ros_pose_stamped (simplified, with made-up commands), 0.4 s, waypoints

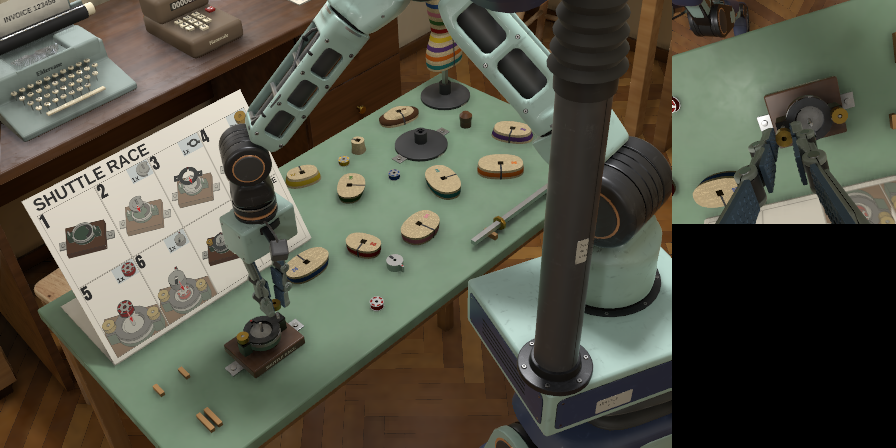R 303 401 89, 0 0 -100, -37 93 0, 18. Base. Camera -658 535 1042, 74 -19 -65, -33 -94 -10
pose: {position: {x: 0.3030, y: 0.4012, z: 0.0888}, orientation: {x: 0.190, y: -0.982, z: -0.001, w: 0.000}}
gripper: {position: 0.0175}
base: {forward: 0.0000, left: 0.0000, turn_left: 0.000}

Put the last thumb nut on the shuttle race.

pose: {position: {x: 0.3037, y: 0.4005, z: 0.0856}, orientation: {x: 0.188, y: -0.982, z: -0.001, w: 0.000}}
gripper: {position: 0.0117}
base: {forward: 0.0000, left: -0.0001, turn_left: 0.000}
